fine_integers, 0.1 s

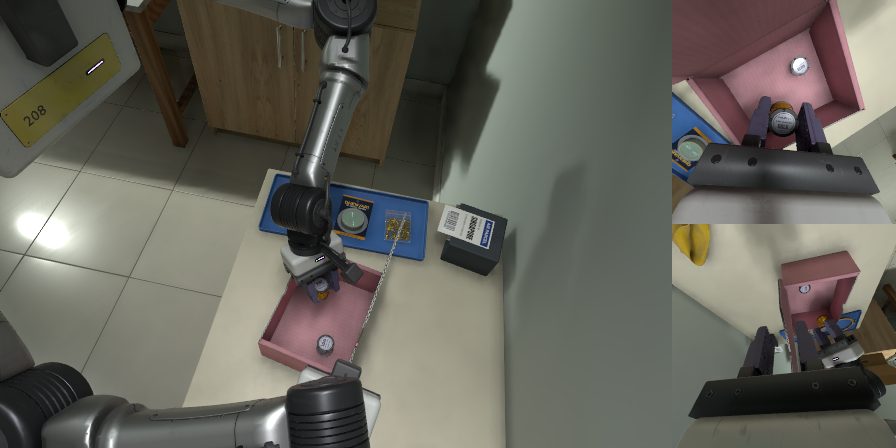R 645 -194 259, -2 34 -94, -100 -7 0, 30. L 539 -20 144, 35 -23 -91, -54 -84 0, 33. Base. Camera 650 -309 856, -17 50 -85, 90 42 7
64454,-19367,25873,-21056,19672,3706,2962,53897,-1951,14374,28347,-8359,6197,3302,0,0,0

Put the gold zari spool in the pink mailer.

64432,-19366,25864,-21050,19669,3713,2962,55345,-4915,11570,27905,-9152,6202,2490,-13,-4,1
